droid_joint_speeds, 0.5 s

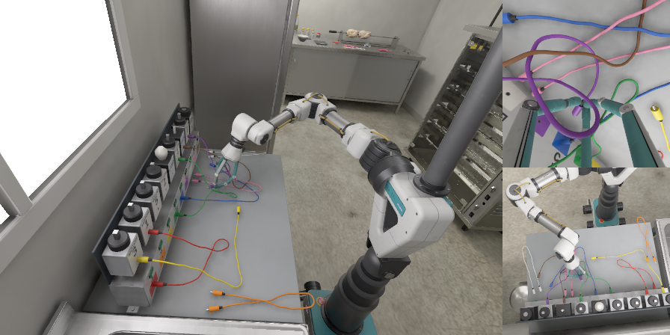R joints 105 67 -102 118 83 -64 -67, 627 -283 43, 33 20 -92, -49 87 1, 4, tips 0 -16 199, 2 -1 199, -5 3 201. Torso joints 274. Base. Camera 533 520 781, -4 -79 -61, -100 -2 9

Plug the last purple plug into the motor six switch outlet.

[-0.01, -0.14, -0.02, 0.02, -0.31, -0.13, 0.88, 0.97, 0.000, 0.000, 0.000, 0.000, 0.000, 0.000, 0.000, 0.000, 0.000, -0.001, 0.000, 0.000, 0.000]
